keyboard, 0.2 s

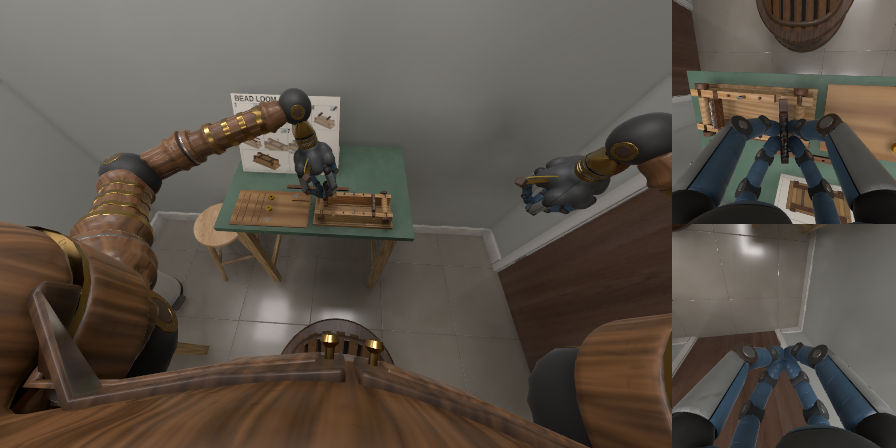R 567 515 388, 18 95 25, 71 -31 64, 5, tips 0 -13 178, 11 0 179, 0 12 178, -12 0 178. L -39 594 500, 22 96 -14, -73 7 -68, 16, tips 0 19 177, 17 -2 176, 2 -16 177, -18 2 176. Base. Camera 732, 0 85 52, 100 0 0

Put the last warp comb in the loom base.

R> x5 L> d20 f18 w3 k2 e2 l2 x15
